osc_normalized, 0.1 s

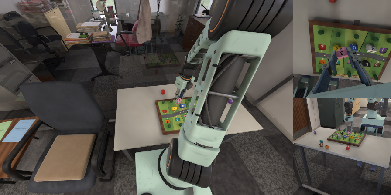R 421 -156 850, -6 1 -100, 38 -92 -3, 33. Base. Camera -4 126 1412, 63 -8 -77, -12 -99 0

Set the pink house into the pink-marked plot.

[-0.127, -0.086, -0.015, -0.016, 0.027, -0.147, 0.65, 0.000, 0.000, 0.000]
